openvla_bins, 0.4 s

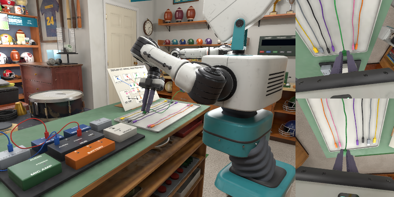R 243 -62 1376, 25 87 42, -60 -20 77, 12. L -12 58 1037, -23 96 -15, 86 13 -50, 15. Base. Camera 380, 1 -97 -23

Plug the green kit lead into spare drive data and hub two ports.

120 93 108 110 190 176 0 129 83 143 167 124 105 0 128 128 128
